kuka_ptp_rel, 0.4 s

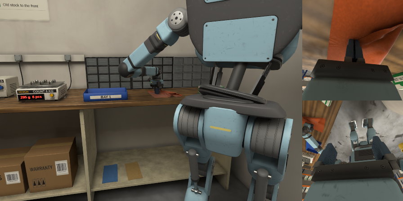R joints 132 1 -96 73 -49 97 -108, 501 96 1495, 0 0 -100, 0 -100 0, 94. L joints -12 54 8 93 55 -85 57, 418 657 874, 2 0 -100, 86 -51 2, 2. Torso joints 411. Camera -863 -145 1162, 81 54 -23, 56 -83 0

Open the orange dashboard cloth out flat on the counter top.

R: PTP_REL {A1 0.00, A2 0.08, A3 0.01, A4 0.08, A5 0.00, A6 -0.02, A7 0.00}
L: PTP_REL {A1 2.14, A2 0.08, A3 -0.93, A4 -0.25, A5 -0.09, A6 -1.71, A7 1.85}
L: GRIP(0.0)
